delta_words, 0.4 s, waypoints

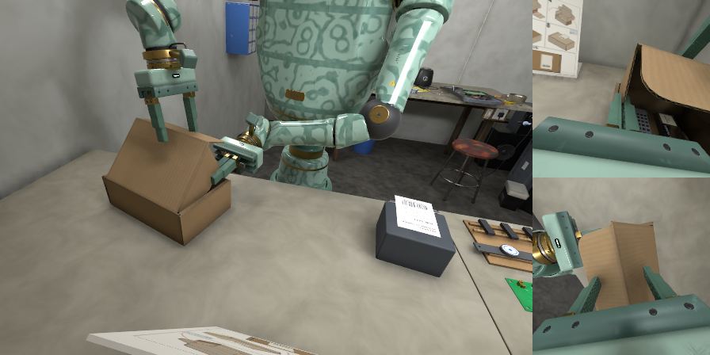R -170 223 524, 14 98 -16, -49 -7 -87, 75. L -94 309 485, -48 15 -87, -88 -3 48, 2. Base. Camera 414, 3 53 85, 100 -6 0

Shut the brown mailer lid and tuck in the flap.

R left 13 down 33 near 20 tipaway 7 tipright 4 close 1 L near 1 tipaway 1 open 18 B500500500
